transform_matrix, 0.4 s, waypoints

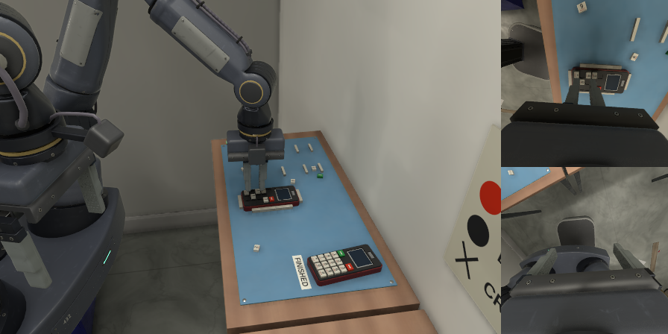R 285 -120 218, 0 0 -100, 0 -100 0, 110. L 446 238 45, -3 -1 -100, 97 25 -3, 18. Base. Camera 559 -406 533, -15 81 -56, 99 17 -3
right matrix: 1.000 0.000 -0.002 0.285 0.000 -1.000 0.000 -0.120 -0.002 0.000 -1.000 0.218; gripper: 0.110
left matrix: -0.251 0.968 -0.028 0.446 0.968 0.251 -0.009 0.238 -0.001 -0.029 -1.000 0.045; gripper: 0.018
base: 0.000 0.000 0.000

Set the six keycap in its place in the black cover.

right matrix: 1.000 0.000 -0.003 0.285 0.000 -1.000 -0.001 -0.120 -0.003 0.001 -1.000 0.218
left matrix: -0.053 0.999 -0.005 0.515 0.999 0.053 0.002 0.305 0.002 -0.005 -1.000 0.039
